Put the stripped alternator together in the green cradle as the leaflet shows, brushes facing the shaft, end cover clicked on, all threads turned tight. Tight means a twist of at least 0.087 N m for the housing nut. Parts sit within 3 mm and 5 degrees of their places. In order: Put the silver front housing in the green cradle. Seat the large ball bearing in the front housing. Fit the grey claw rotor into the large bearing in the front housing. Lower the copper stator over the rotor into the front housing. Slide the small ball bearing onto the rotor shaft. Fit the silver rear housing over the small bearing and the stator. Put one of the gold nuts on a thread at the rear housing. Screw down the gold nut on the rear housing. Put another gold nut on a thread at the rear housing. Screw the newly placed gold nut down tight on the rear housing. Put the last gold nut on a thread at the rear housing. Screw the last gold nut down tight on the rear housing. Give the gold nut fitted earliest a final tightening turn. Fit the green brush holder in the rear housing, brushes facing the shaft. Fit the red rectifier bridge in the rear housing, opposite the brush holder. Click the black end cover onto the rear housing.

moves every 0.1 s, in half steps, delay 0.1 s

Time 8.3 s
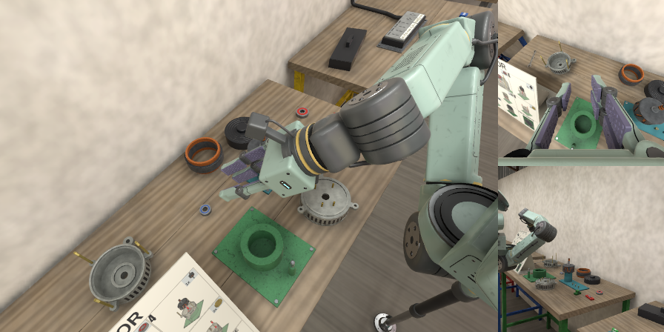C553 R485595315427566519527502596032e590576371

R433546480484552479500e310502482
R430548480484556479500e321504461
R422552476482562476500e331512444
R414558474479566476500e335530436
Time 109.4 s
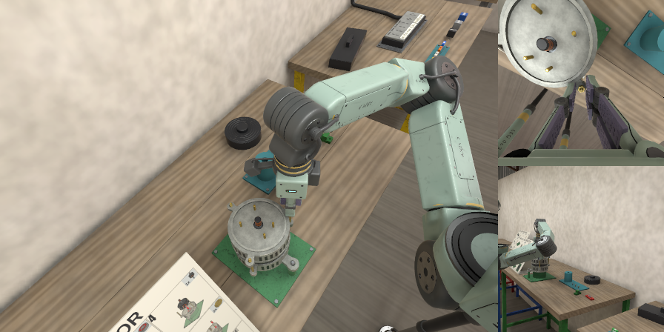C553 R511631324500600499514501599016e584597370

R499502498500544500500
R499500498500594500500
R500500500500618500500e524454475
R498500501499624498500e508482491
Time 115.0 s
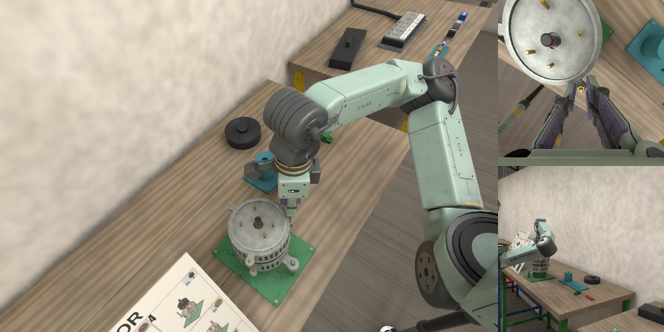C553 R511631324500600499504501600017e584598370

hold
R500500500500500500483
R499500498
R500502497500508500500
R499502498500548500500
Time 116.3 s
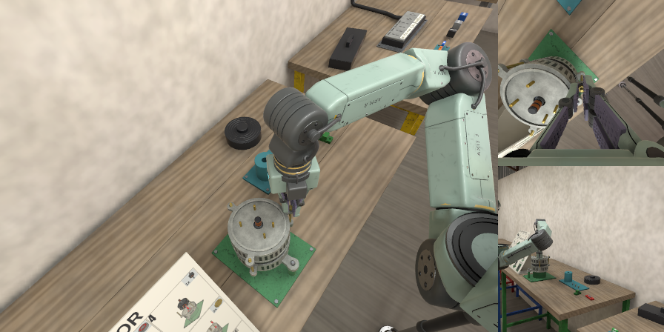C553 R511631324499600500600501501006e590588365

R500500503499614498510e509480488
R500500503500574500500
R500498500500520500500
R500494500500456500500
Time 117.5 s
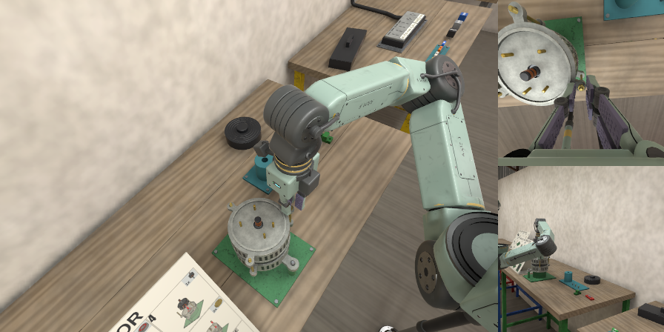C553 R511630324499600500563501578016e584597370

R502506499500386500500e499500498
R499504498500426500500
R500500500500472500500
hold
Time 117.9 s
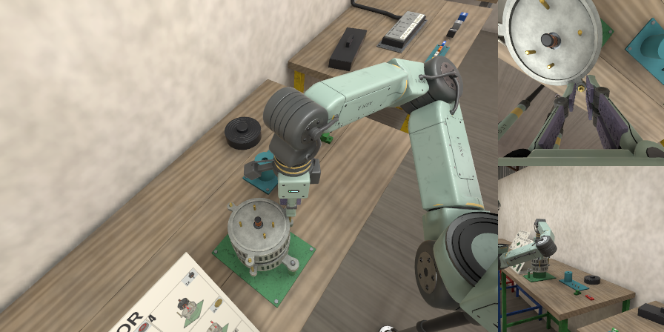C553 R511631324500600499503501600016e584597370

hold
R500488500500500500504
R500476500
R500472500
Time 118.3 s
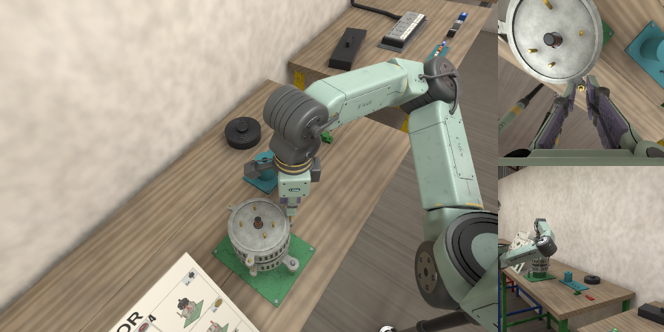C553 R511629324500600499502501600019e584597370

R501478504500498500500
R505488534500484500500e519500498
R510496567500468500500e543504498
R515500594500456500500e561498492
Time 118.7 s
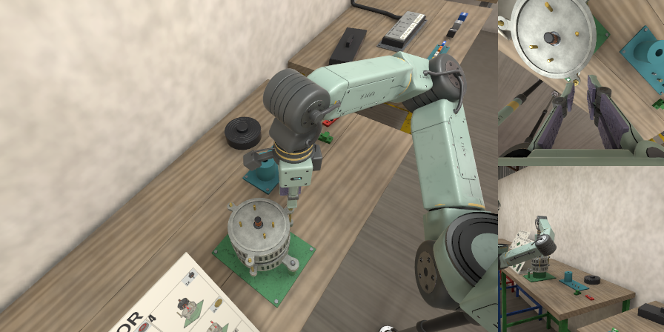C553 R512625329500600499494501600020e585596369

R518502604501450502500e566496488
R518508608501446502500e559500489
R518518604503446500500e545510494
R515538601502444499500e539514496
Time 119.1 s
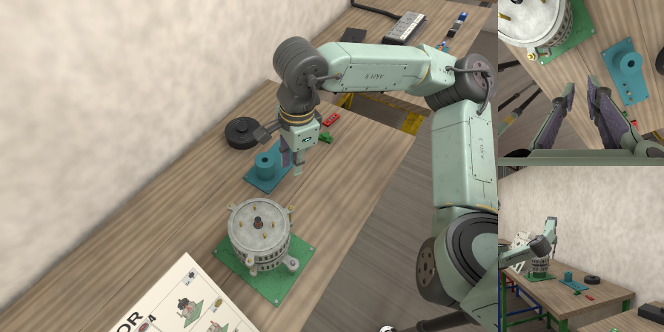C553 R515626350499600499459501591020e598596367

R515556594502444499500e535516496
R514568592501444502500e532524499
R514570589501446502500e527524500
R512568586503446500500e520526503
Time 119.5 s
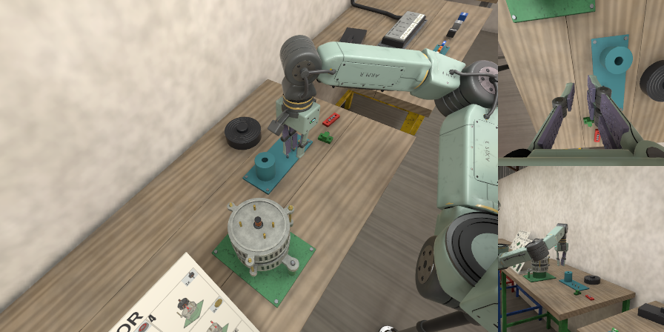C553 R519638370500600499427501568020e605600367

R513568588503446500500e513536508
R513568588501446502500
R512566583501448502500
R510556570503456500500
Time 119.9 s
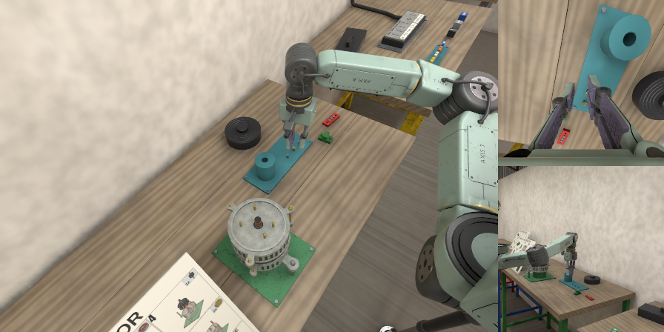C553 R522652388500600499407500536020e608608368

R507540550503468500500
R504520525503482500500
hold
hold
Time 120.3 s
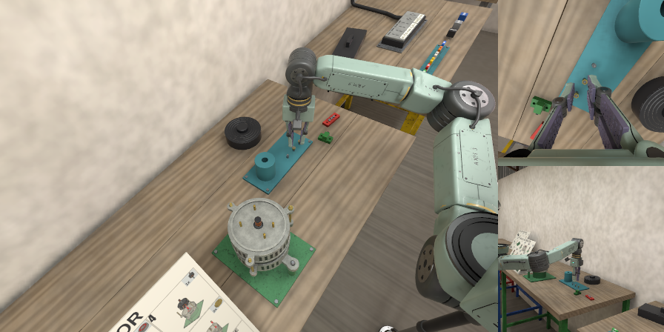C553 R523659397500600500401500517020e608614370

hold
hold
hold
R494518502
R488538504500498500500
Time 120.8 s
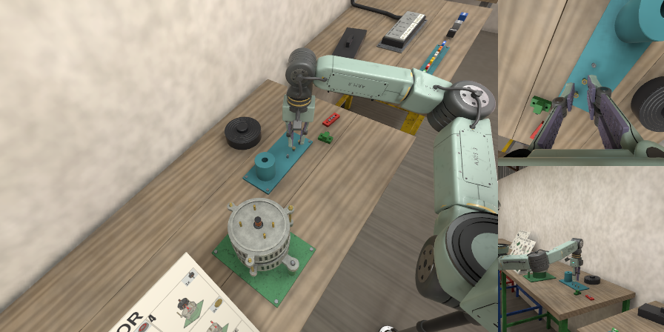C553 R523659397500600500401500517020e608614370

R490544503
R496536501
R500520500
hold
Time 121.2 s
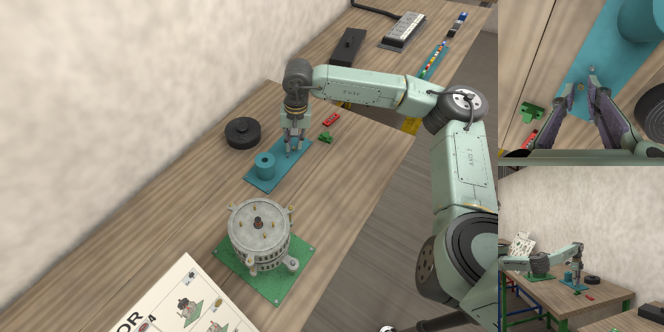C553 R521667398500600500401500516020e607618371

hold
R500498500500500500486
hold
hold
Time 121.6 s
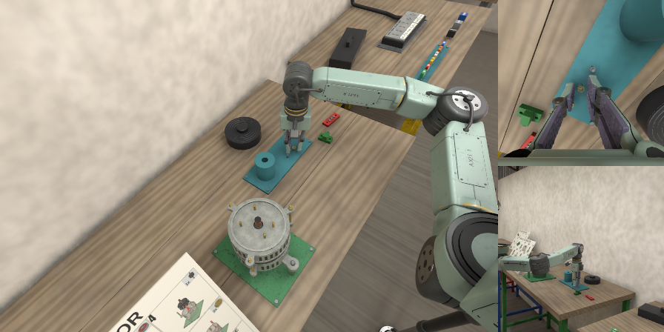C553 R521668398500600500401500516019e607619371

hold
hold
hold
R500498500
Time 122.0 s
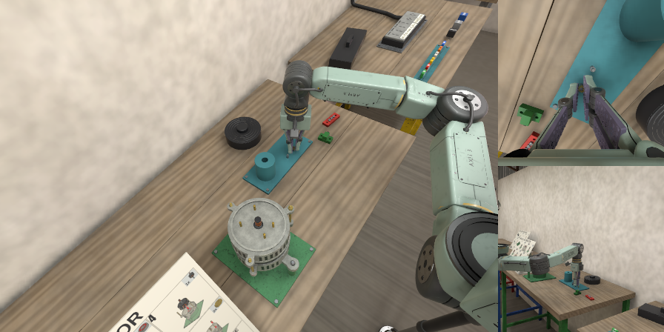C553 R521668398500600500401500516007e607618371

R500486500
R500474500
R500478500
hold
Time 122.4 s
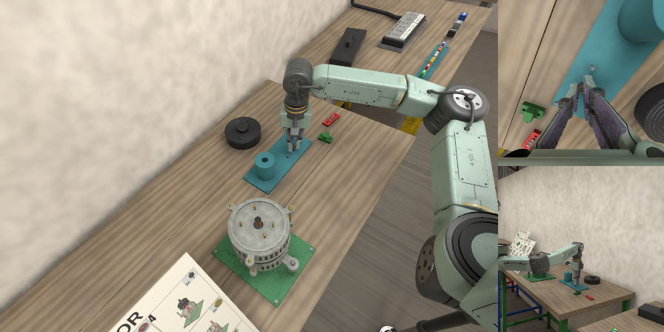C553 R521665398500600500401500516007e607617371

hold
hold
R496472488500484500500
R491442474500468500500e491454494
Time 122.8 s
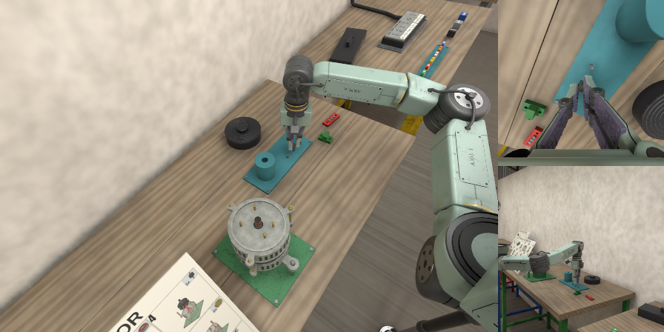C553 R521664398500600500401500515007e607617371

R486416465500456500500e489432488
R487408462500450500500e487442490
R486404461500446500500e484454492
R486404458499446498500e476460495
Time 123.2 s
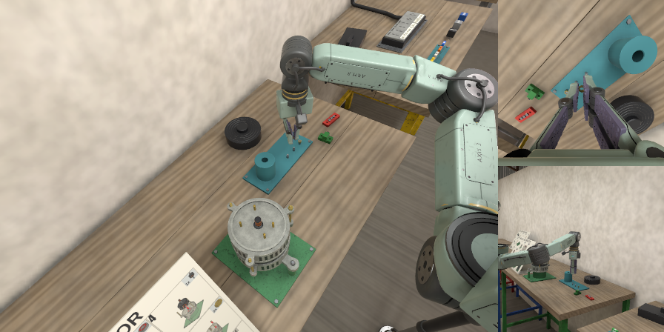C553 R519646390499600500402499482007e605606369

R484410452499446498500
R478418444500442500500
R475434429500440500500
R469448416500438500500
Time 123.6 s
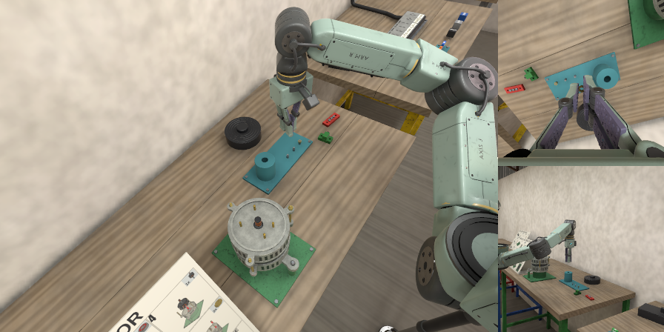C553 R515628380499600500417500444007e600599368

R465468406499442498500
R467486405499446498500
R464496402498446501500
R464500402498446501500
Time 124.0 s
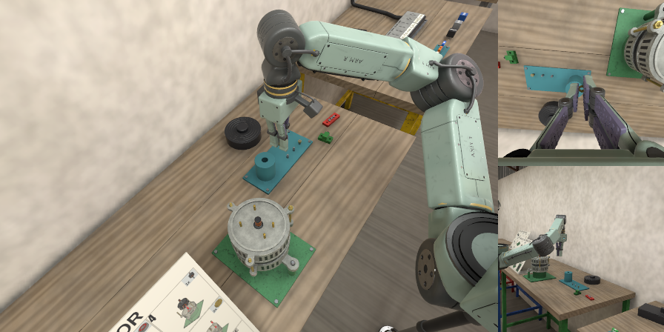C553 R508621360500600500447500415007e591596369

R465502399499448498500e444496502
R464502402499450498500e439492498
R463500400498448501500e433494497
R464500402498448501500
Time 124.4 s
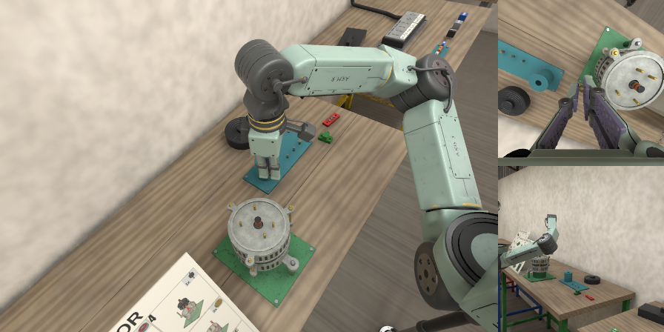C553 R500622339500600500483500401007e580595369

R466500401498448501500
R463500400500448500500
R463500400500448500500
R464500402500448500500
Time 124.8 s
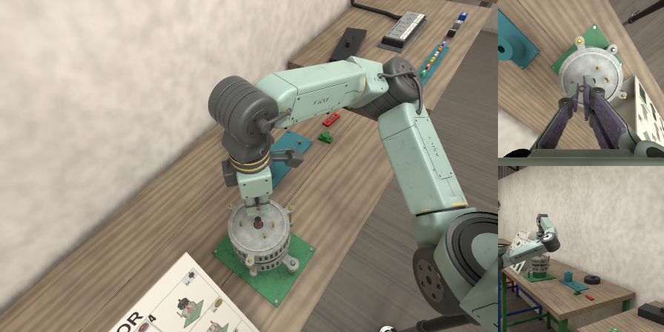C553 R493622318500600501521501402007e563594367

R467502402498448501500e416496471
R467508405497448500500e420496467
R473516428497458500500e438504474
R483522453498470501500e455512483
